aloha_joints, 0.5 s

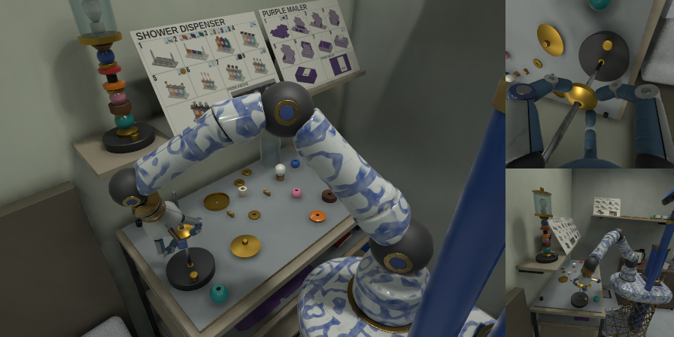R joints -24 37 28 88 -41 74 7, 485 258 160, 19 -37 -91, 55 81 -21, 45, tips 0 -36 136, 16 9 128, -32 20 136. Torso joints 550. Base. Camera -98 485 734, 65 -54 -54, -66 -75 -5
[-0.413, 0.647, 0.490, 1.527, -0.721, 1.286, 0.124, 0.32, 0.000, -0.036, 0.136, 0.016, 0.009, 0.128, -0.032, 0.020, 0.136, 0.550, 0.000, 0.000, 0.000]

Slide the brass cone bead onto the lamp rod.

[-0.436, 0.795, 0.454, 1.594, -0.827, 1.122, 0.264, 0.21, 0.000, -0.022, 0.129, 0.015, 0.009, 0.128, -0.017, 0.002, 0.126, 0.550, 0.000, 0.000, 0.000]
